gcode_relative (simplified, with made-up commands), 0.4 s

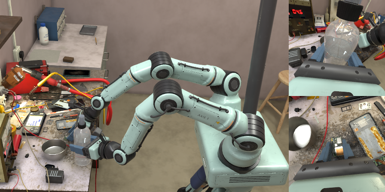R 620 -110 778, 57 0 -83, 0 -100 0, 36. L 566 32 852, 80 -54 -26, -56 -83 0, 66. Camera 408 1111 1758, -7 -85 -53, -100 3 8

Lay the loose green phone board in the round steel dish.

T1 G91 G1 X9.4 Y16.1 Z51.8 A0.0 B-0.1 C2.0 S0.0
T2 G91 G1 X1.3 Y25.2 Z13.9 A0.0 B0.0 C0.0 S56.1
